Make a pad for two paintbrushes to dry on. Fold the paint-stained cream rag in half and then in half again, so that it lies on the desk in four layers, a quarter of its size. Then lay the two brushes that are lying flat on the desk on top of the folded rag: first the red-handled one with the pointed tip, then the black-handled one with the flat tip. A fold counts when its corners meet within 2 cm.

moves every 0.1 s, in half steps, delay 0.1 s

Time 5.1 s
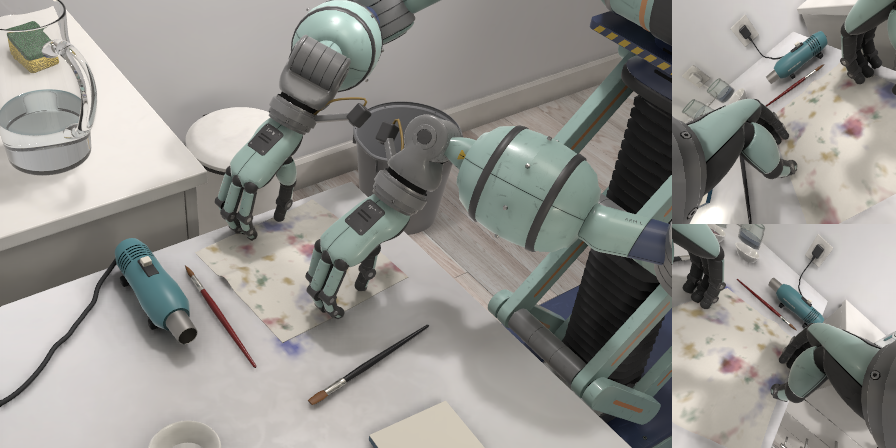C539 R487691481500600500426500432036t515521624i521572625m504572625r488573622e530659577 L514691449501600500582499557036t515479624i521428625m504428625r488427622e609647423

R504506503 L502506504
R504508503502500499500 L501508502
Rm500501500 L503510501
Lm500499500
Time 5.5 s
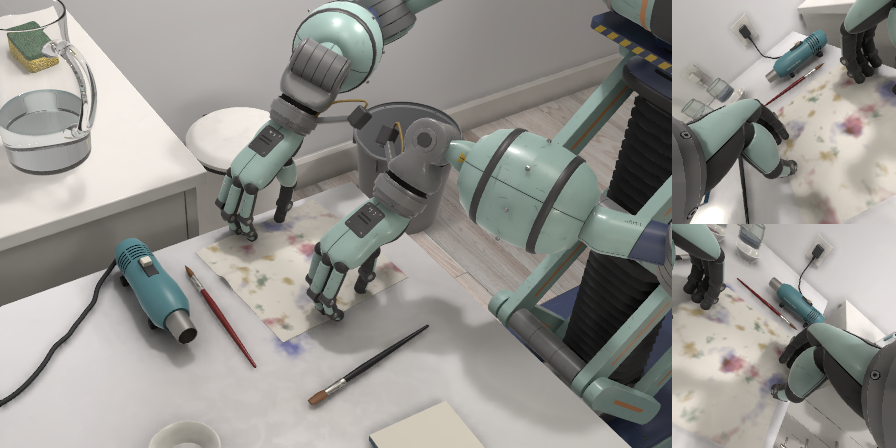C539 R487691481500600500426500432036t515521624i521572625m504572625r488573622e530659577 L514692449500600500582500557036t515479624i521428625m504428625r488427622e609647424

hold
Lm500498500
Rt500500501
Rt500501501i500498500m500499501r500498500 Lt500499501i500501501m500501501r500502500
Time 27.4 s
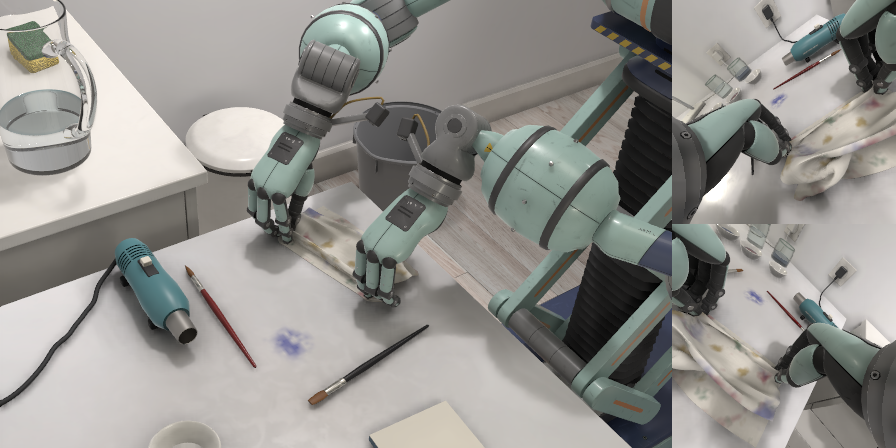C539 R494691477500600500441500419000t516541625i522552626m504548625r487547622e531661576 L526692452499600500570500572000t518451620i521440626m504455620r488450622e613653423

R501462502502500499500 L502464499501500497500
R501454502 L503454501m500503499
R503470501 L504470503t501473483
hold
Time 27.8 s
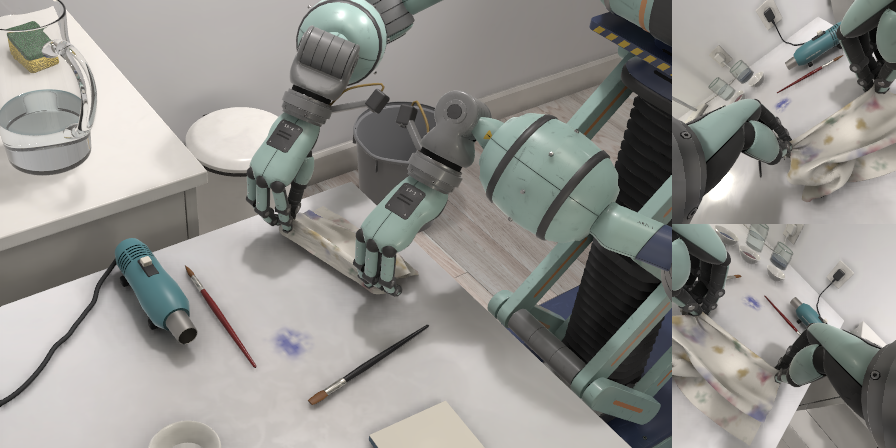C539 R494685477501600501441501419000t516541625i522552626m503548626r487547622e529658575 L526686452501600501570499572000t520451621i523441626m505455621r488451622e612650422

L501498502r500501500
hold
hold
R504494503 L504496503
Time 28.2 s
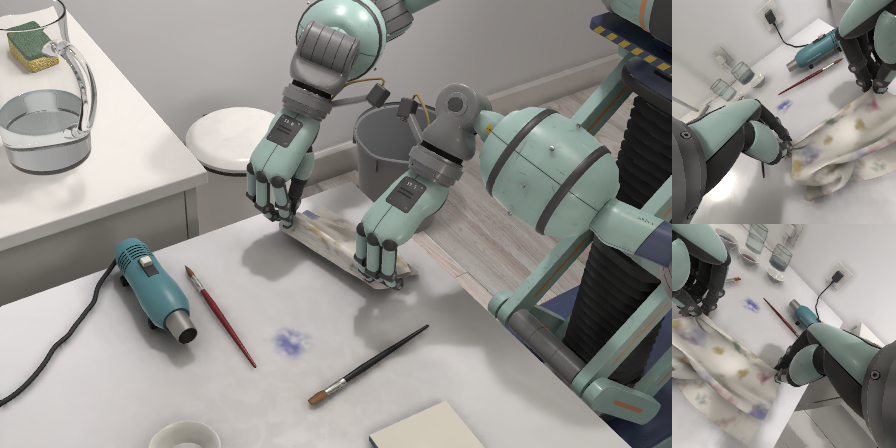C539 R494684477501600501441501419000t516541625i522552626m503548626r487547622e529658574 L526685452501600501570499572000t520451621i523441626m504456621r488452622e611649422

R506480506 L505480504
R510462510500502500500 L507462505500502500500
R517444514498504501500 L511444508500504500500
R520434516500506500500 L512434509500504500500e488470495
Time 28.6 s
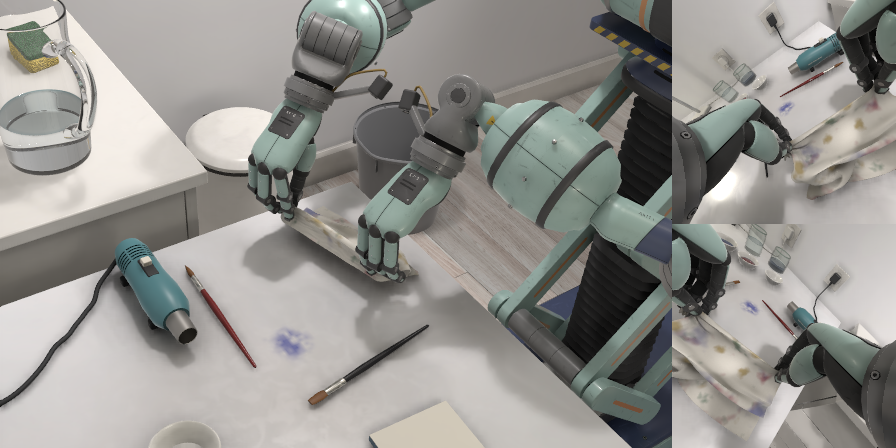C539 R495680478501600501441501419000t516541625i522552626m503548626r487547622e528656575 L526681452501600501570499571000t520451621i523441626m504456621r488452621e611648422

R522428520500506500500 L513430511500504500500e486466496
R523428522499506498500 L517430514500506500500e488466495
R528432526499508498500 L519432519500508500500
R532434530500510500500 L520436521500510500500e490462494
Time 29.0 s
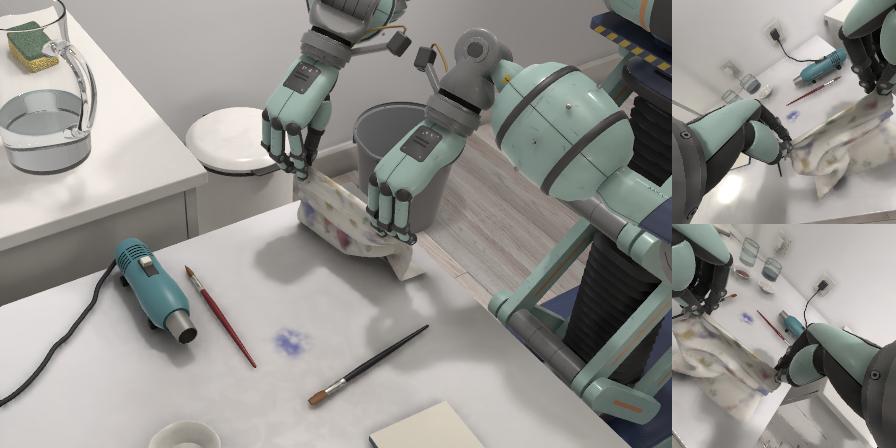C539 R500665482501600500437501422000t516541625i522552626m503548626r487547622e526652576 L529666454501600501573499569000t520451621i523441626m504456621r488452621e609641420

R535436536500512500500 L522438524500512500500e494442485
R536440537500512500500 L523440526500512500500e498430480
R535444536500512500500 L523442526500512500500e499428485
R533448532502512499500 L522448524500512500500e502432487
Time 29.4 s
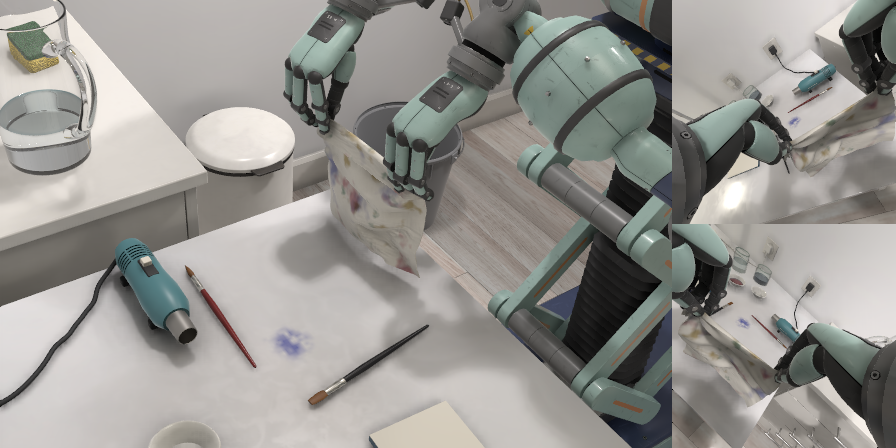C539 R507652489500600500431500428000t516541625i522552626m503548625r487547622e524647578 L533653459501600500578499562000t519451621i523441626m504456621r488452621e608629417

R528456526502510499500e488468499 L519456519500510500500e505438488
R521466518500506500500e487464509 L514468513502506499500e505452493
R511482512e492478507 L509482509e501476497
hold
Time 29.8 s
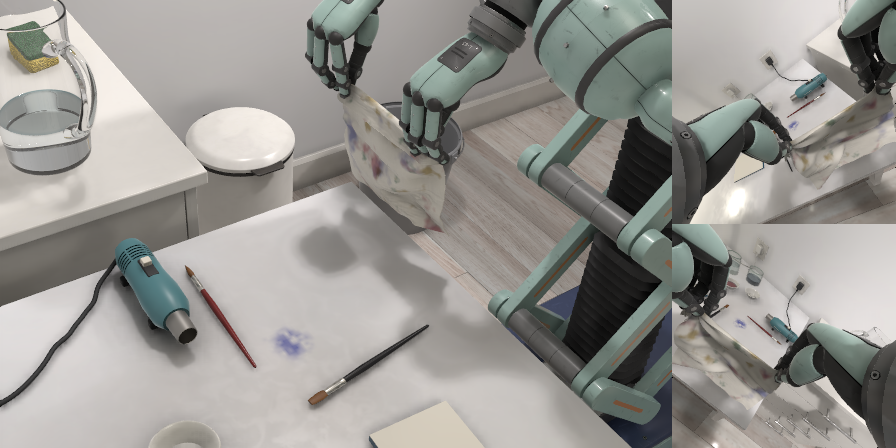C539 R512643494500600500426500433000t516541625i522552626m503548625r487547622e522641579 L537644463501600500582499557000t519451621i523441626m504456621r488452621e609615415

hold
hold
hold
hold
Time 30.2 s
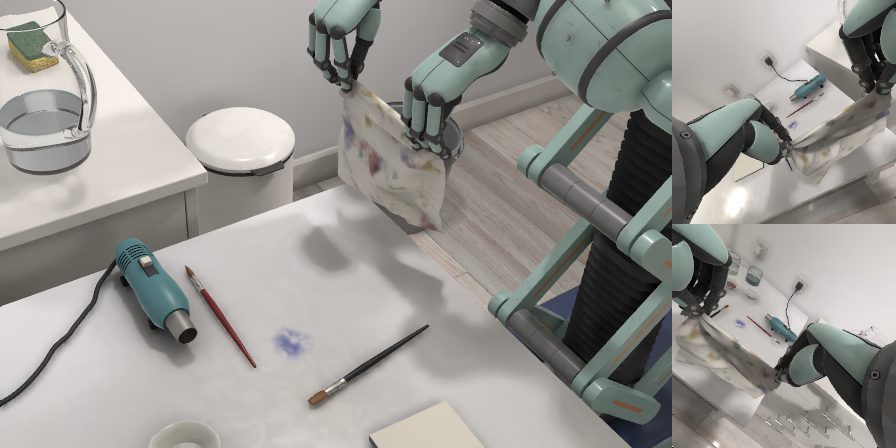C539 R512642495500600500426500433000t516541625i522552626m503548625r487547622e521639580 L537644463501600501582499557000t519451621i523441626m504456621r488452621e609614415

hold
hold
hold
hold
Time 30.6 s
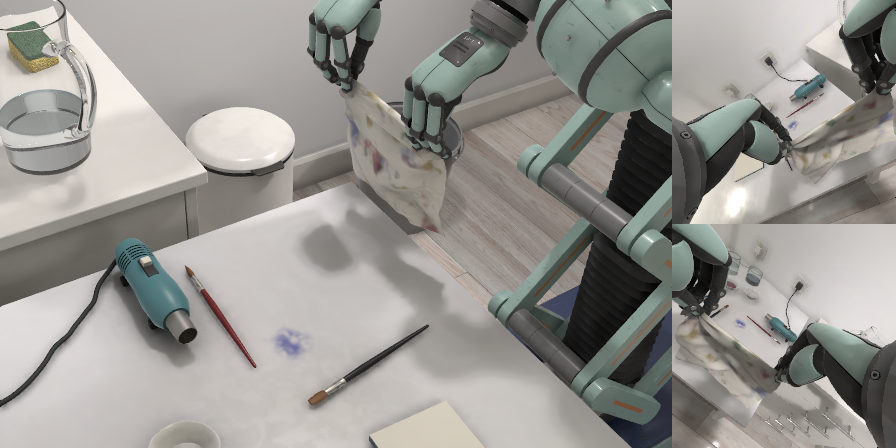C539 R513642495500600500426500433000t516541625i522552626m503548625r487547622e521639580 L537643463501600501582499557000t519451621i523441626m504456621r488452621e609614415

hold
hold
hold
hold
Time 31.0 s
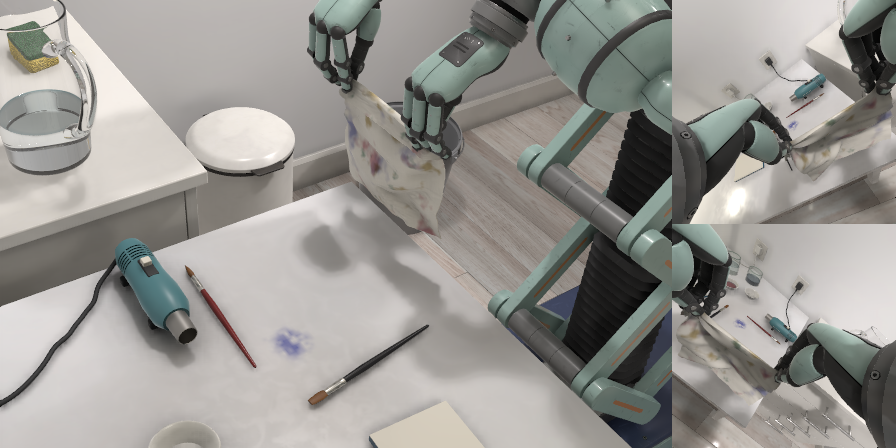C539 R513642495500600500426500433000t516541625i522552626m503548625r487547622e521639580 L537643463501600501582499557000t519451621i523441626m504456621r488452621e609614415

hold
hold
hold
hold
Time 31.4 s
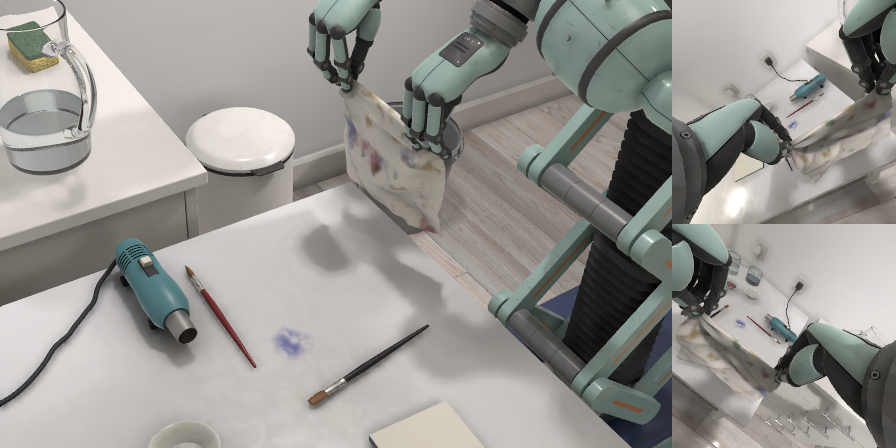C539 R513642495500600500426500433000t516541625i522552626m503548625r487547622e521639580 L537643463501600501582499557000t519451621i523441626m504456621r488452621e609614415

R498514496 L496514497498502501500
R490534490 L488532491
R481550481502500499500 L479548482
R473556476 L472556477501500502500
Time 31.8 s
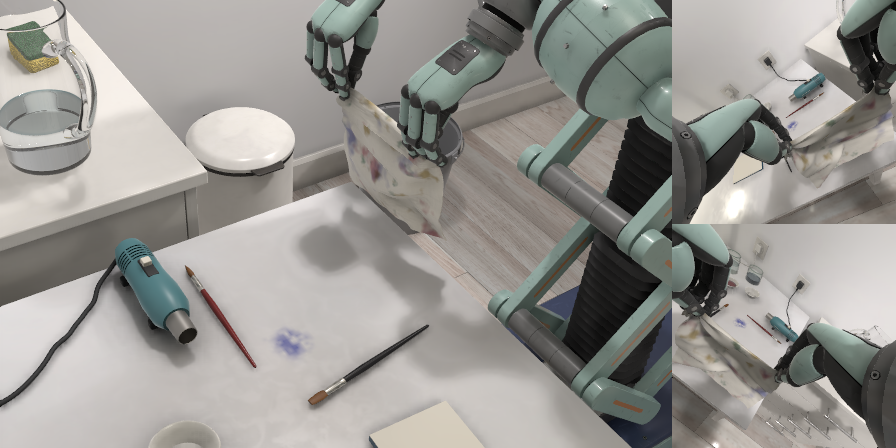C539 R511646494501600500426500433000t516541625i522552626m503548625r487547622e522641580 L536647462501600500583499556000t519451621i523441626m504456621r488452621e609616414

R469556471 L467558472
R464556472 L463556470
R461554469 L462554468
R460552467 L460550467
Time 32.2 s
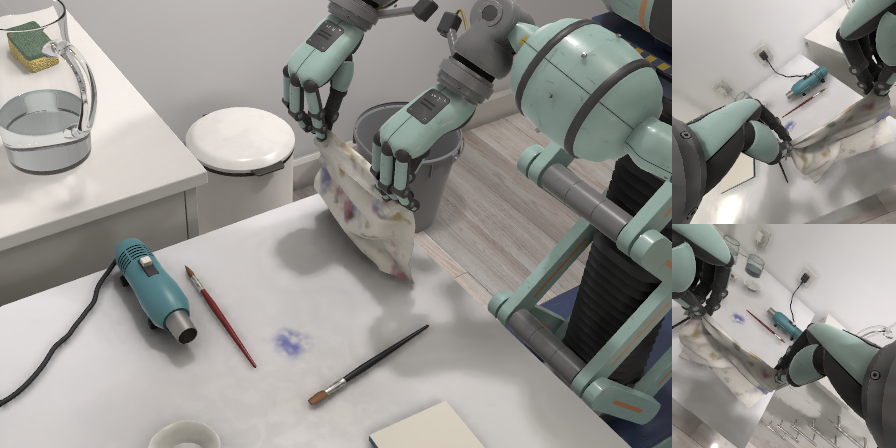C539 R504658487501600501426502433000t516541625i522552626m503548625r487547622e524646579 L528659456501600500583499556000t519451621i523441626m504456621r488452621e610623414

R459550465 L459550465e491522512
R459548465 L459550465
R459548465 L456548465
R456548465 L456546465
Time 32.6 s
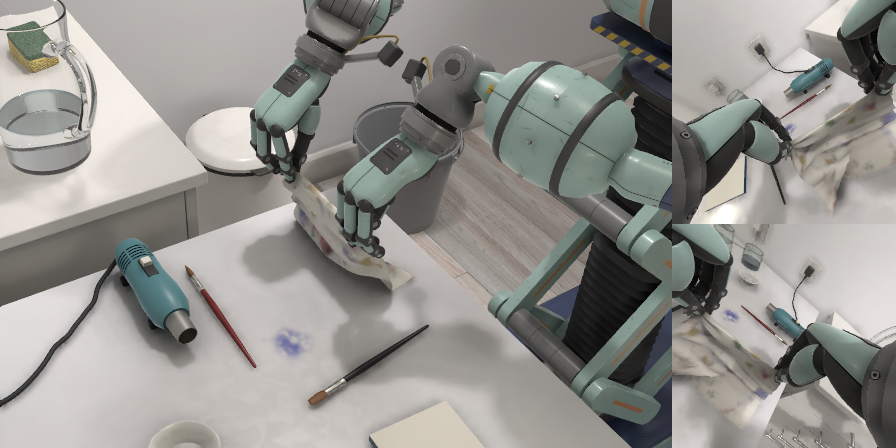C539 R494669480501600501426502433000t516541625i522552626m503548625r487547622e525650574 L519671449501600500583499556000t519451621i523441626m504456621r488452621e609627415

R455544463 L455542463
R456542465 L458542464
R464546472 L464546472
R475548479 L475548479
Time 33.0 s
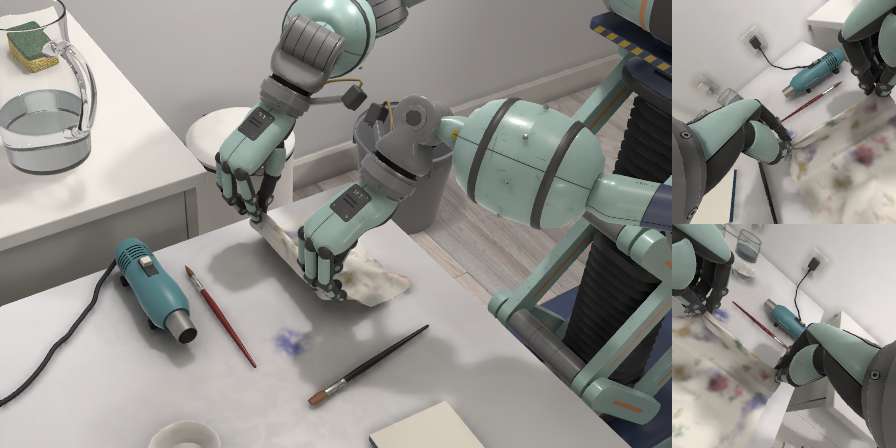C539 R484680472502600501426502433000t516541625i522552626m503548625r487547622e526652566 L508681441501600501583499556000t519451621i523441626m504456621r488452621e606632419

R487542489 L487542489
R496530497 L498532496e487514518
R503516501 L503516501
hold
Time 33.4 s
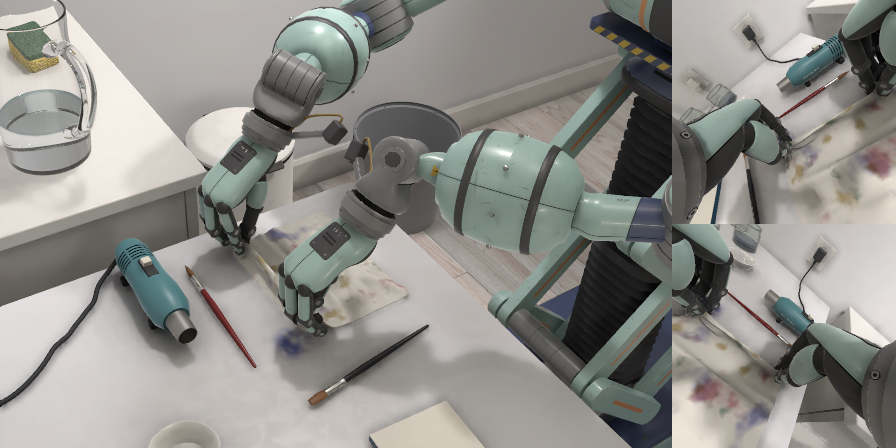C539 R480690469501600501426502433000t516541625i522552626m503548625r487547622e528654563 L504691437500600500583499556000t519451621i523441626m504456621r488452621e605635422

hold
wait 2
R503500501 L504500503
L504502503
R504502503
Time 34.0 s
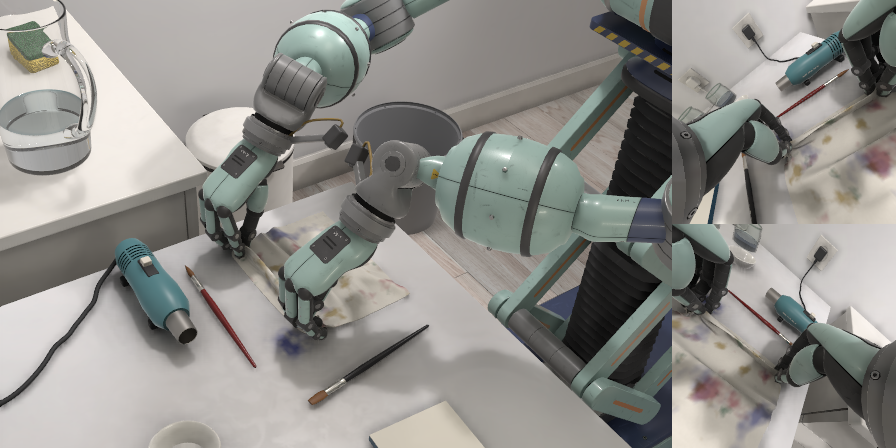C539 R480690468501600501426501433000t516541625i522552626m503548625r487547622e528654563 L504691437500600500583500556000t519451621i523441626m504456621r488452621e605635422

Lt501473483
L502500504
hold
L503500501
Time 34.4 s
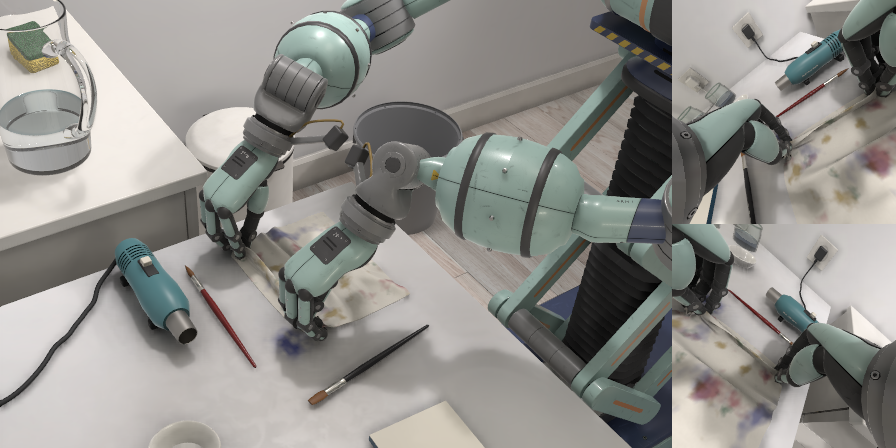C539 R480690469501600501426501433000t516541625i522552626m503548625r487547622e528655563 L504692437500600500583500556000t519451621i523441626m504456621r488452621e605636422

hold
Rt504537480i497478489m501492494r500503500 Lt500478487i497523490m500499500r500496501
Rt501512494i499502500m500510500r499515502 Lt497501499i498504497m500485504r499487502
Rt499479500i499525501m500527502r498531501 Lt496530504i498483500m499466505r498469502
Rt500470500i499530499m501534501r498534500 Lt496540504i499479500m500461505r499468500
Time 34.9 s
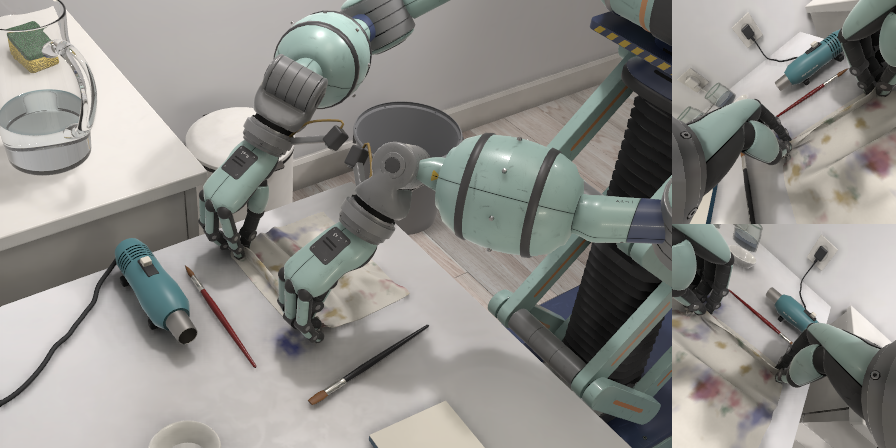C539 R480690469501600501426501433000t515542624i521557627m502557625r486561624e528655563 L504692437500600500583500556000t518454621i521438626m504444624r487439624e605636422

Rt500462500i499530498m502526500r501522498 Lt496543503i499474499m500468501r501478498
Rt500479499i499523496m502519498r502510498 Lt499524499m500487499r502490498
Rt500493499i500514496m502512498r502504499 Lt500507499i500490498r501496499
Ri500502499m501509498 Lt500499500i500499500m500501500
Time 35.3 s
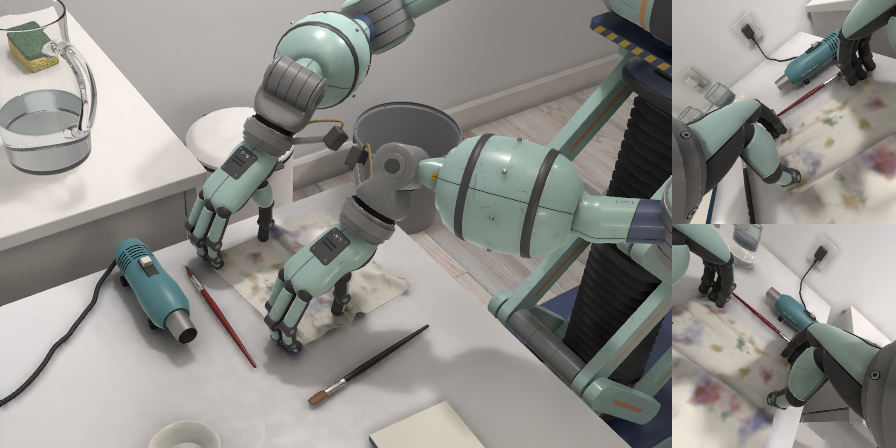C539 R480691469501600501426501433063t515508624i520588624m504584625r487583622e528655563 L504692437500600500583500556065t515494624i521414625m504414625r488417622e605636422

Ri501495501m501505499 Lt500497501i500503501m500500501r500500499
R503500501i500493502m500499500 L504500503t500491500i500508501m500503500r500504500
Rm499495502 Lt501487500i500509500m500504500r500506500
Rt500502500i500497501m499500502r500499500 Lt501490500
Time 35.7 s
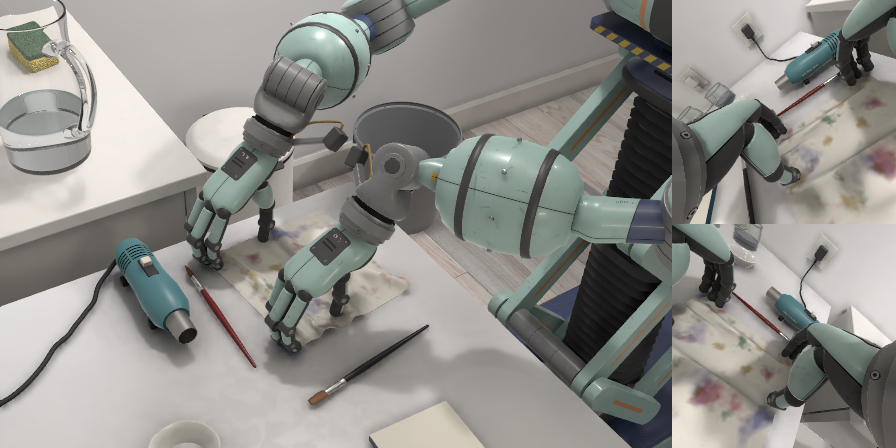C539 R480691468501600501426501433064t515509624i521586625m505590624r487585622e529655563 L504692437500600500583500556057t515488624i521417625m504416625r488417621e605636422

Rt500507500i500495501m499499501r500496500 Lt500494500i500505500m500504500r500506500
Rt500512499i500493500m500499500 Li500503500m500504500r500506500
Ri500494500m500498500 Lm500504500r500506500
Rt500506500m500497500r500497500 Li500502500m500503500r500505500
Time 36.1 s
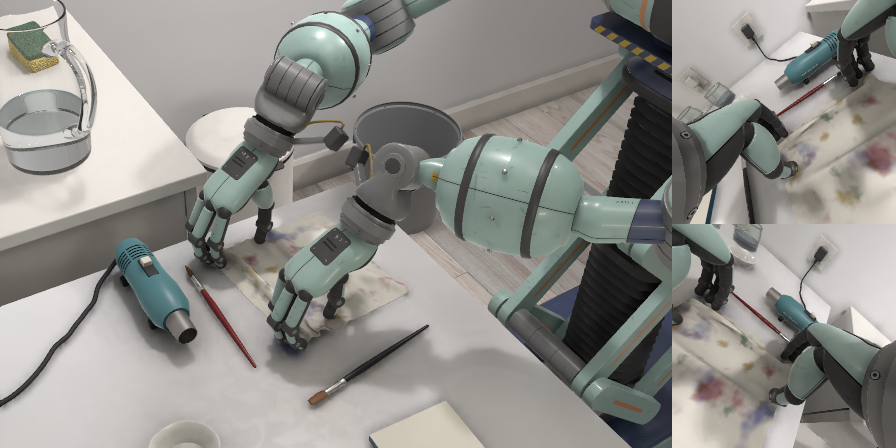C539 R480691468501600500426501433050t515519624i521579625m504588625r487582622e529655563 L504692437500600500583500556043t515480624i521424625m504421625r488426622e605636422

Ri500497500m500496500r500496500 Lt500501500m500503500
Rt500499500r500495500 Lr500502500
Rm500497500r500496500 Li500501500r500502500
Rt500499500r500497500 Lm500501500
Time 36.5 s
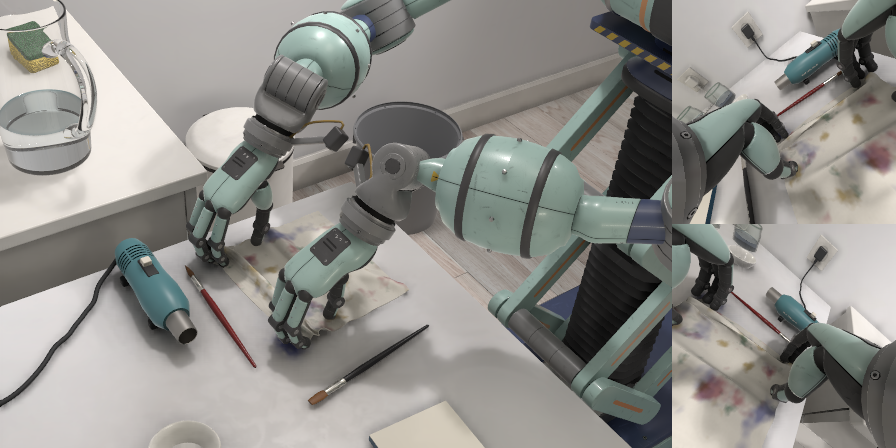C539 R480691468501600500426501433046t515520624i521577625m504584625r488577622e529655563 L504692437500600500583500556041t515481624i521425625m504424625r488429622e605636422

hold
R502502504500500500500
R504504503498500501500t500499500 L503502501
L503504501498502501500
R504506503498500501500 L504506503
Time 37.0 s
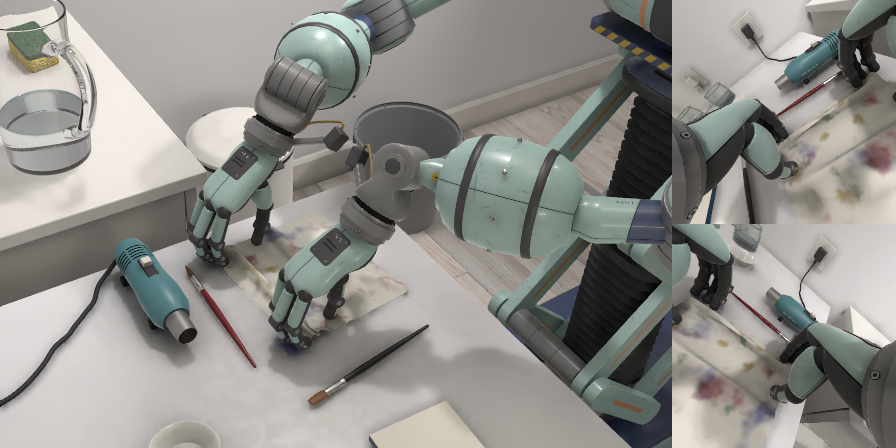C539 R480691469500600499426500433046t515519624i521577625m504583625r488575622e529655563 L504692437500600500583500556041t515481624i521426625m504425625r488430622e605636422

L504508503
R503508501 L503508501
R503508501502500499500
Rt500499501r500499500
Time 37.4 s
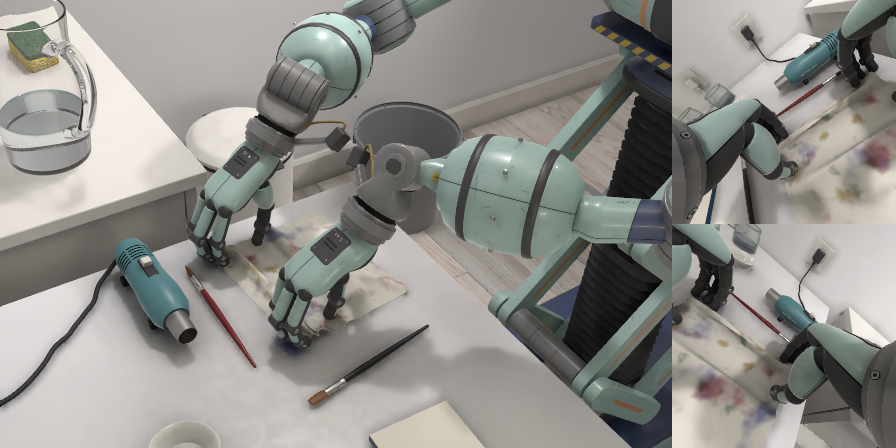C539 R480691469499600499426499433046t515519624i521576625m504583625r488575622e529656564 L504692437499600500583501555040t515481624i521426625m504425625r488430622e605636422

hold
hold
Rt500498500i500501500r500501500
Rt500492501i500506501m500505501r500507501 Lt500507501i500493501m500493501r500492501
Rt500482501i500516501m500512501r500518501 L503508501501498497500t500518501i500482501m500483501r500479501
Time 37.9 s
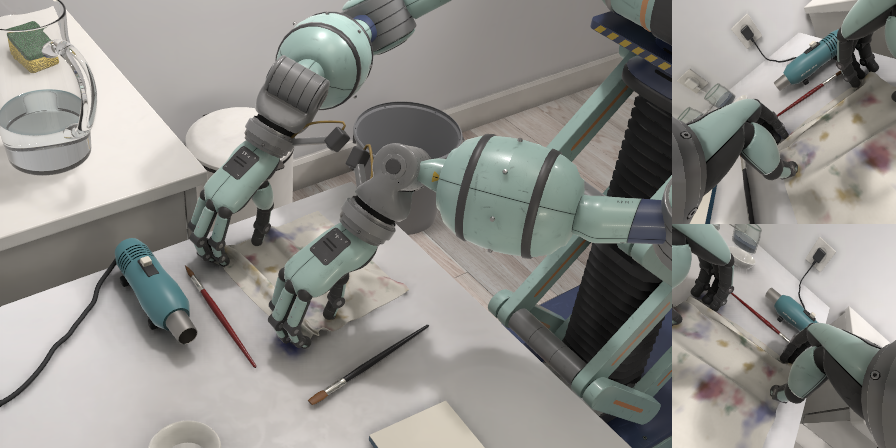C539 R480691469500600499426499433046t515519624i521577625m504583625r488575622e529655563 L504692437500600500583500555041t515481624i521426625m504425625r488430622e605636423

Rt500476500i500521500m500515500r500520501 Lt500523500i500478500m500477500r500478501
R505510504502500499500t500478499i500519499m500514500r500518499 Lt500522499i500479499m500480500r500478499
Rt500483498 L504510500t500513499i501485498m500484499
R506508503t500489498i500503500 Lt500508499i501490498m500489499
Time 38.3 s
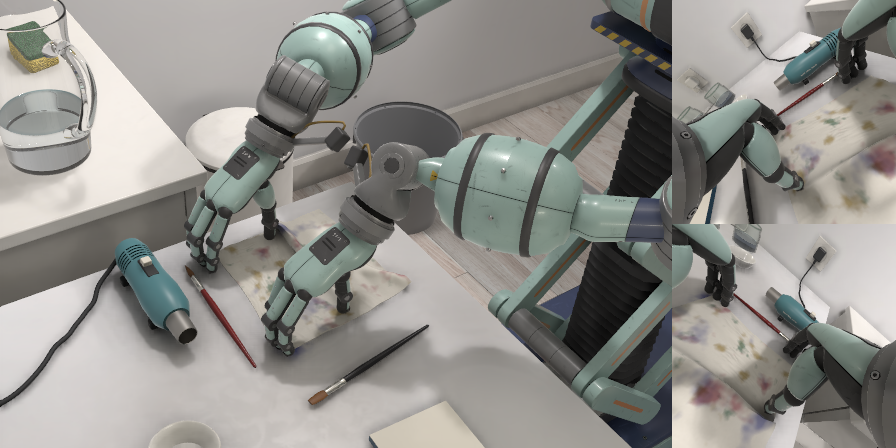C539 R480691469500600500426500433089t515495624i521600625m504597625r487598622e529655563 L504692438500600500583500556089t515505624i521400625m504403625r487402622e605636423

R506508503t500493498i500499500 L504508500i500498499m500491499
Rt500496499 Li500503500m500493500
R504508503t500499500m500503500 L504508500i500505501
R506506503t499501500 Li500503501
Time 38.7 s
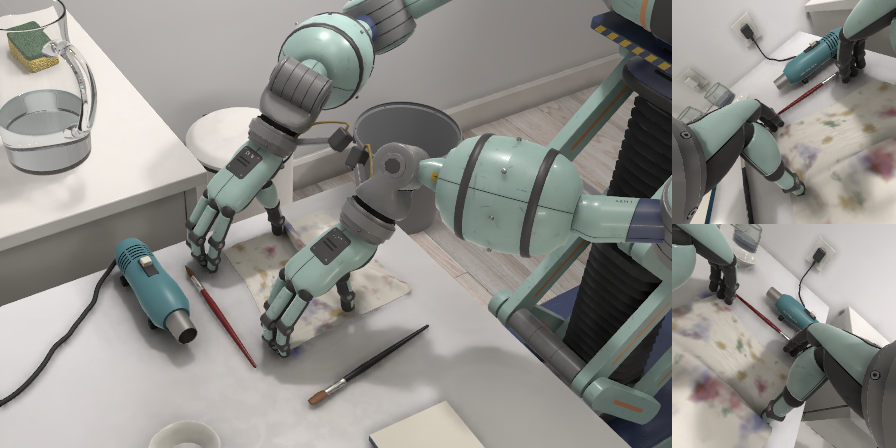C539 R481691469499600499426499433096t516488623i521599625m504599625r487600622e529656564 L504692438500600500583500556092t515507624i521399625m504400624r487400622e605636423

Rt499503501 L504510500m499495501
R503506501t499503501 Lt501502500
Rt499504501m500500501 Lt501501500m499496501
Rt499504501
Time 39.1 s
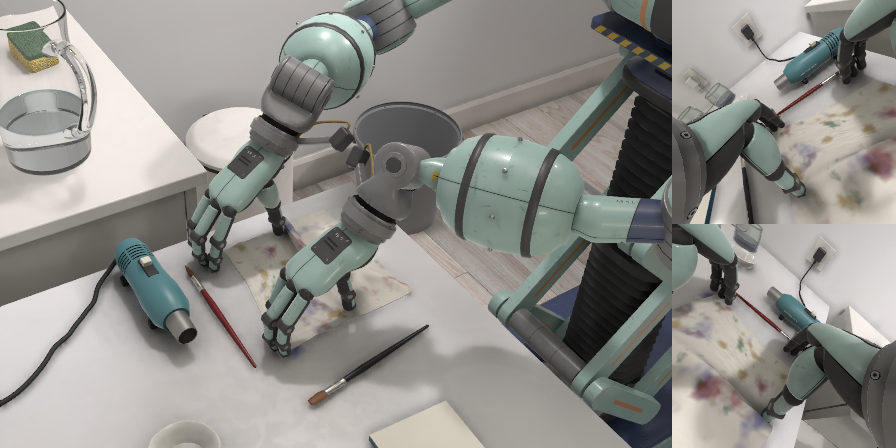C539 R481691469500600500425499433094t515491624i521599625m503601625r487600622e529656564 L504692438500600500583501556094t515508624i521401625m504398625r487400622e605636423

Rt499505501m501499501 Lt500494501i500503500m500501500r500503500
Rt499504501 Lt500486502i500507501m500504500r500505500
R501506502498500501500t500504501i500498500m501498500r500498500 Lt500479503i500511502m500507501
R504502503492500507500t500507500i500494500m500494500r500495500 Lt500482502r500503500
R504498503490498510500t500510500i500491500m500491500r500492500 Lt501490501i500504501r500502500
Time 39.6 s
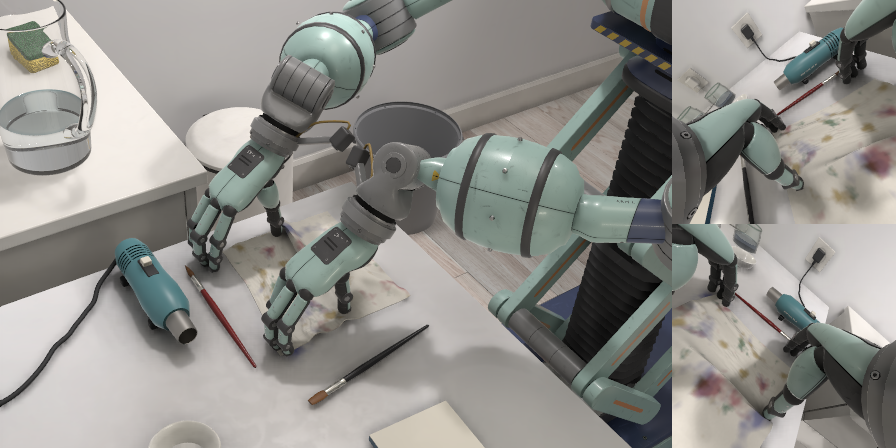C539 R481691469497600498425496433090t514493624i521596625m504599625r487598622e529657566 L504692438500600500583500556075t514496626i521409627m504403626r488405622e605636423

R502502504491498509500t501513500i500490500m500490500r500490500 Lt501499500i500499500m499500500
Rt501513500i500489500m500489500r500489500 Lt501503499i500497499m500499500r500502500
Rt500514501i500489500m500489500r500489500 Lt501504499i500497499
Rt500515501i500489500m500489500r500489500 Lt501505499
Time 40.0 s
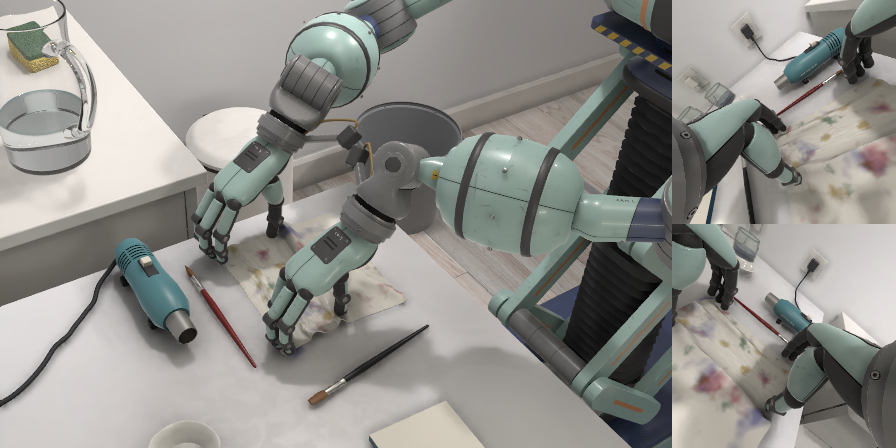C539 R481690470494600494426492433065t515504624i521583625m504585625r488585622e530658568 L504692438500600500583500556075t514496626i521407626m504404625r488407622e605636423

Rt500514501i500495500m500489500r500489500 Lr500502500
Rt501511500i500495500m500495500r500495500
Rt501509500i500496500m500495500r500496500 Lt501502500
R500506500t501507499i500493499m500497499r500495500
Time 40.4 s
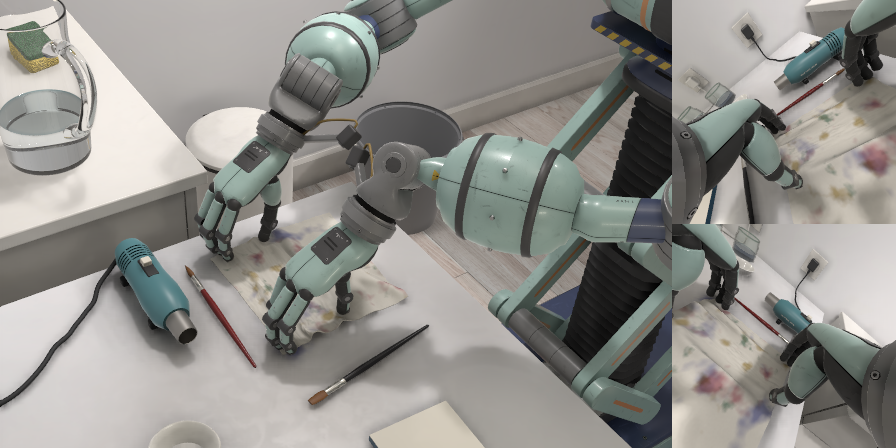C539 R481690470494600494426492433046t514515625i521576625m504576625r488576622e529658568 L504692438500600500583500556078t514499625i521407626m504404625r488409622e605636423

Rt502523495i500484497m500491498r500493500 Lt501502500
Rt504536488i500477494m500487497r500493500 Li500499499
R502504499t503528491i500482495r500494500
R502500499t501509498i500492499m500492499r500493500
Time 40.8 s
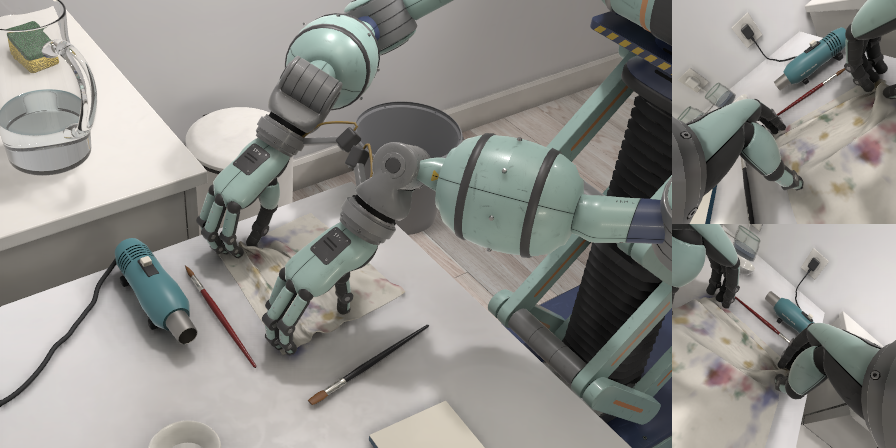C539 R481691470494600494426491433005t517542618i521557622m504566623r488568622e530658568 L504692438500600500583500556080t514500625i521406626m504404625r488409622e605636423

R503502501t499496503i500498501m500497501r500492500
R501504502t499493503i500499501r500493500
Rt499493503i500499501m500498501r500493500 Lr500501500
Rt499493503i500500501
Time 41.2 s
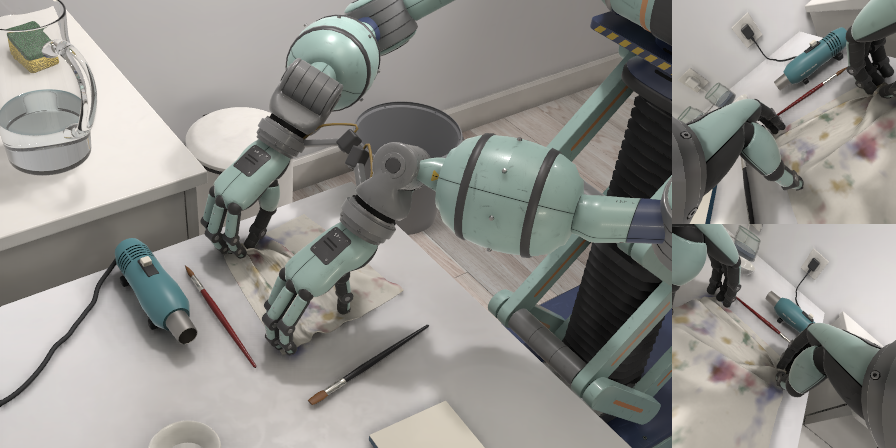C539 R481691469493600494426491433004t516539620i521557623m504561624r488560622e530659568 L504692438500600500583500556080t515500625i521406625m504404625r488409622e605636423

Rt499493503m500499501
Ri500501501r500498500
Rt499493502r500498500
R503504501502500499500 L505508502
R503504501504500498500m500499501r500498500 L506492503
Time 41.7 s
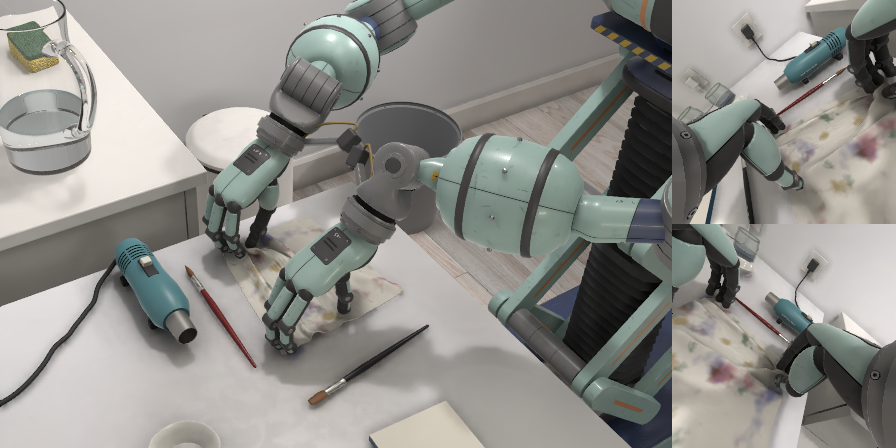C539 R481691469493600494426491433007t516536622i521558625m504560625r488555622e530658568 L504692438500600500583500556080t515500625i521406625m504404625r488410622e605636423

R500506500504500495500 L508474507502502499500
R500504500507500492500m500499500 L515454519502504499500
R501504502509500491500 L523448538503508496500t500505499i500495500m500498499r500491500
R503504501509500491500 L531466558503514494500
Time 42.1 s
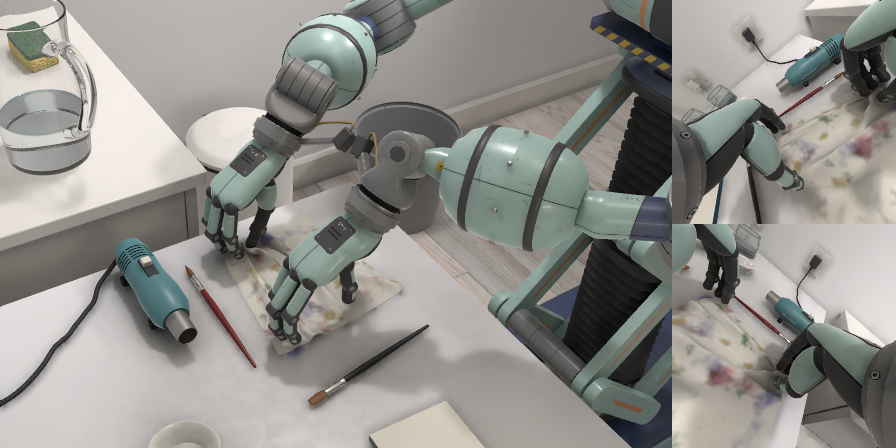C539 R481691469497600497426495433010t515534623i521558625m504558625r488553622e529657566 L506687439501600500584499555081t515501625i521406625m504403626r488410622e606634421

L522486545
R504504503504500498500 L510496519501504497500m500499500
Rt500498501 Lr500499500
hold
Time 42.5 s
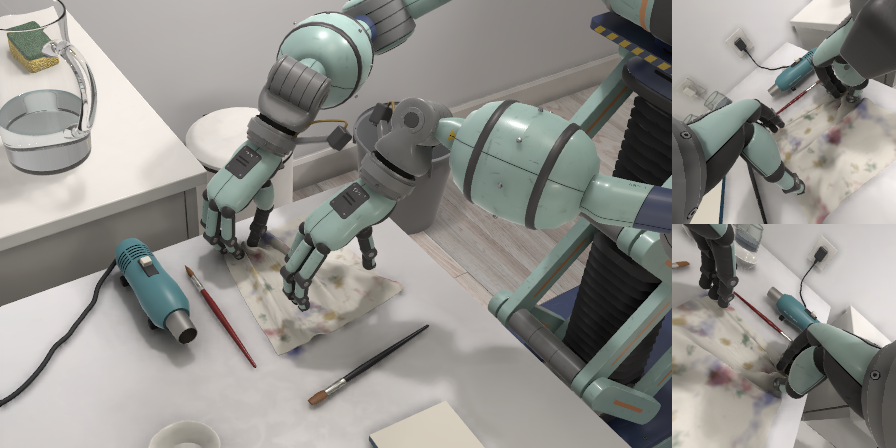C539 R481691469501600501426501433012t515531623i521558625m504558625r488553622e529655564 L510683447504600502587496549090t515505624i521401625m504401625r488401622e606633420

R504498503500500500500 L503498501
hold
Rt500499500r500499500
Ri500499500
hold
L504498503
R504498503502500499500t500497501i500504501m500503501r500504500 L509498518500504500500
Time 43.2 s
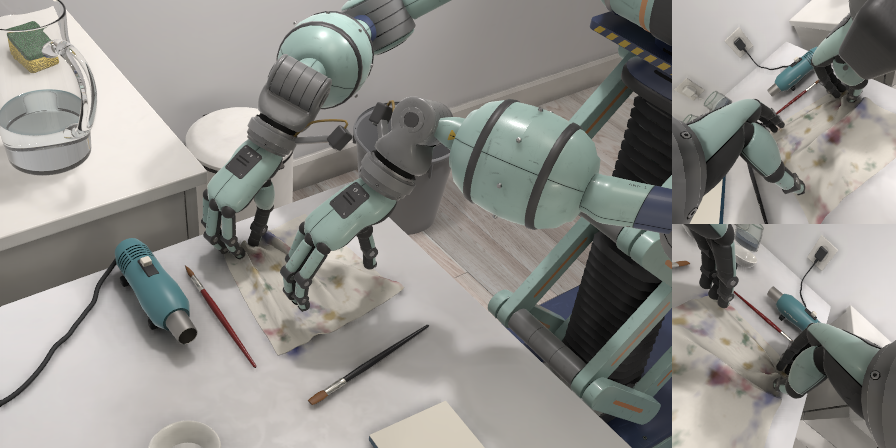C539 R481691469501600501426501433012t515530624i521557625m504558625r488552622e529655564 L510683447504600502587496549090t515506624i521401625m504400625r488400622e606633420

R505498504504500495500t500491501i500512501m500511501r499515501 L518496538501508497500
R505496504505500493500t500487500i500519500m500515500r500520500 L527494558503512494500
R506496506507500492500t500488500i500518500m500516500r500521499 L533492573504516491500
R507496508509500491500i500515500m500515500 L536494583504520491500
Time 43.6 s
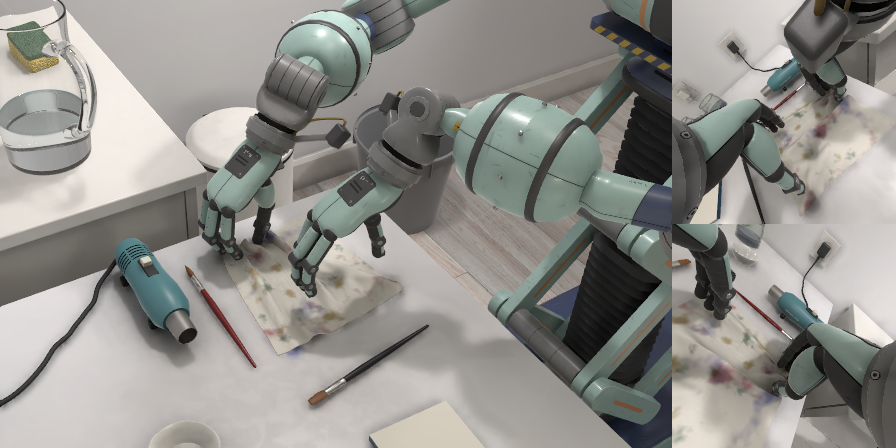C539 R481690470504600503426505433028t515523625i521566625m504567625r487565623e528654563 L514682454506600503589493544090t515506624i521401625m504400625r488400622e606633421

R507496508510500490500i500510500m500511500 L539498588504522491500e484502517
R507496505509500491500m500508500 L534516575503516494500
R507498505505500493500 L524534553
R505498504504500495500m500502500 L515542533
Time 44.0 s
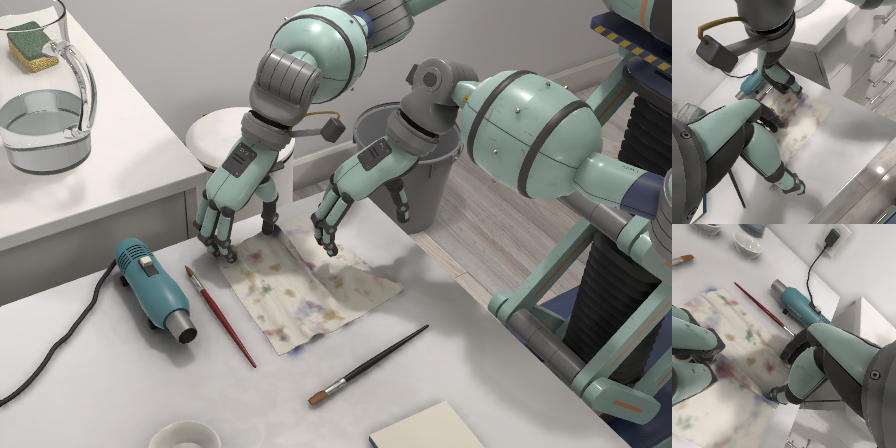C539 R483689471510599510427514434050t515516625i521581625m504581625r487578621e528652560 L521683471512599504594487531090t515506624i521401625m504401625r488400622e604634423

Rt501505499r500499500 L509534520
R504500503t501512498i500494500m500497500 L506520511
Rt501520496i500489499m500494499
Rt502523495i500486499m500492500
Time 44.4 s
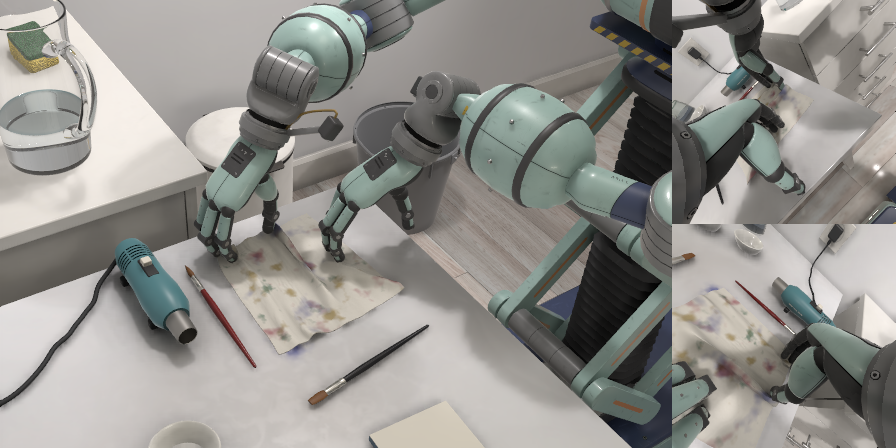C539 R483689471512599511427517434047t515520624i521582625m504583625r487577621e528652559 L523690476513599504594487531090t515506624i521401625m504401625r488400622e603639425

Rt499489502i500500501m500497501r500501500
Rt499482503i500505501
Rm500502501
Ri500504500
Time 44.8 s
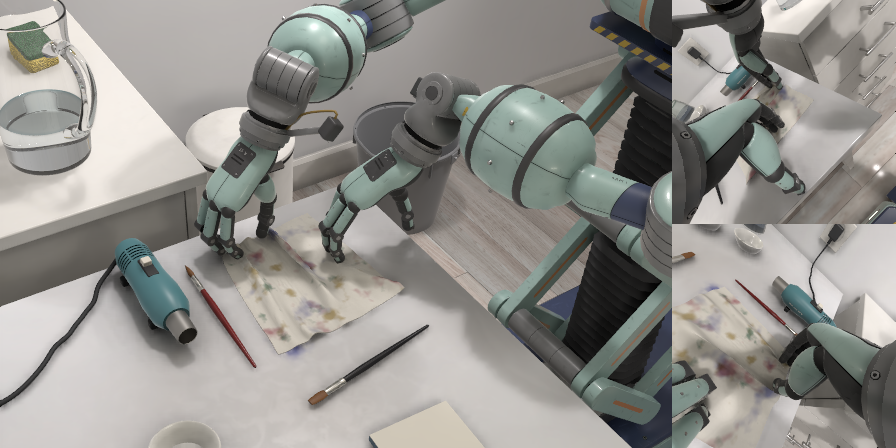C539 R483689472512599511427517434041t515520624i521575626m504577625r487578621e528652559 L523690476513599504594487531090t515506624i521401625m504401625r488400622e603639425

R503500501 L501500502
R503502501 L501502502
Ri501502500m500502500 L503504501
L503504501
